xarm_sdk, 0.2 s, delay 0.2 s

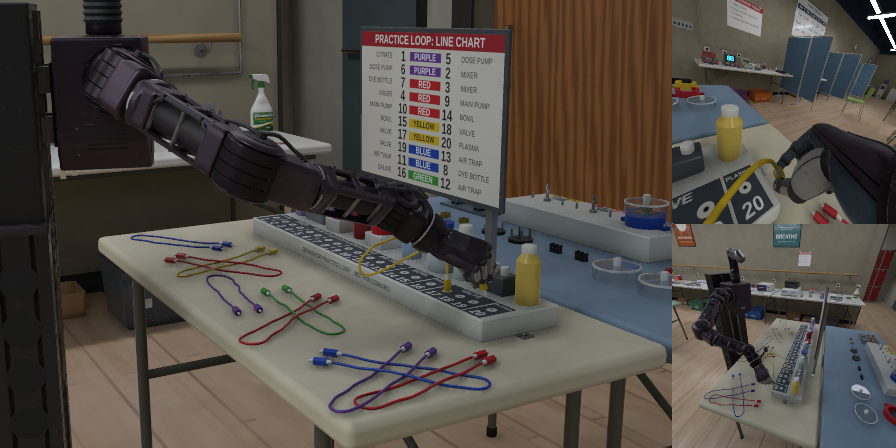R 622 -335 104, 43 30 -85, 73 -67 14, 0, tips 7 30 104, 15 47 105, 5 38 52, -8 36 47, -18 35 43. Base. Camera 36 -1651 526, 24 94 -22, 97 -25 0
arm.set_servo_cartesian([622.1, -334.6, 104.4, 170.8, -30.5, 52.5])
arm.set_gripper_position(0)
arm.move_thumb(7.4, 30.0, 103.6)
arm.move_index(15.2, 47.4, 105.3)
arm.move_middle(5.5, 37.9, 52.3)
arm.move_ring(-8.1, 35.6, 47.3)
arm.move_little(-18.4, 34.7, 43.1)
base.move(0.0, 0.0, 0.0)

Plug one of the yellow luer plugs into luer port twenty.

arm.set_servo_cartesian([643.5, -319.9, 82.6, 175.8, -40.7, 47.6])
arm.move_thumb(13.4, 39.8, 101.0)
arm.move_index(14.8, 38.9, 101.9)
arm.move_middle(5.5, 37.4, 53.1)
arm.move_ring(-8.6, 36.2, 46.8)
arm.move_little(-17.9, 33.9, 43.0)
base.move(-0.2, 0.1, 0.0)
